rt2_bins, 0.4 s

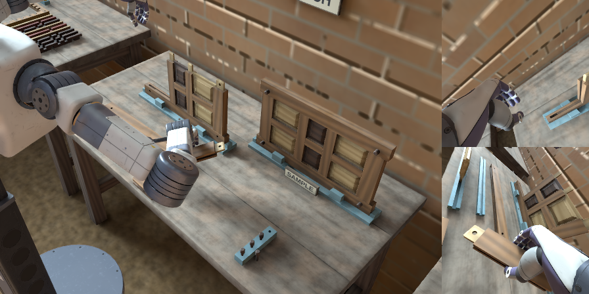R 404 -324 102, 14 -10 -99, 75 66 4, 44, tips 15 13 125, 21 72 125, 4 72 125, -12 71 121, -27 82 109. L 713 110 337, 0 0 -100, -97 22 0, 19, tips 15 -30 124, 21 -64 125, 4 -64 126, -13 -65 121, -27 -66 109. Base. Camera -447 -1008 1098, 63 41 -66, 55 -84 1

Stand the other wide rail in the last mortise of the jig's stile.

0 162 186 143 100 97 157 177 128 128 128 128 128 128 128 128 128 128 128 128 128 128 128 130 135 129 128 128 128 202 128 128 128 128 128 128 128 128 128 128 128 128 128 128 128 128 128 128
